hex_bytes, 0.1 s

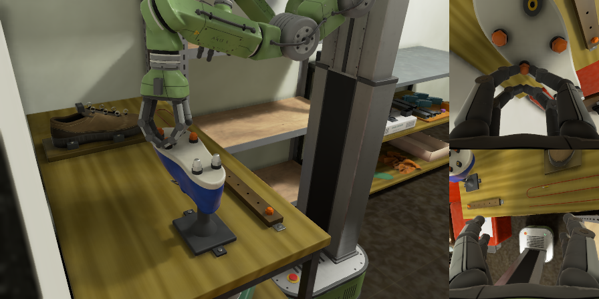R -29 270 1167, -18 87 -45, -44 34 83, 126, tips 18 -74 147, 18 74 147, -18 74 147, -18 -74 147. L -119 343 686, -4 98 -18, 98 0 -18, 11, tips 19 14 146, 18 -14 146, -18 -6 143, -18 5 143. Base. Camera 538, 1 47 88, 100 -2 0

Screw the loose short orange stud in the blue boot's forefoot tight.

8008008008008008000008008008008008008008008008008008008008057D28058697F6A76FFF800800800800800800800800800800800800800800800
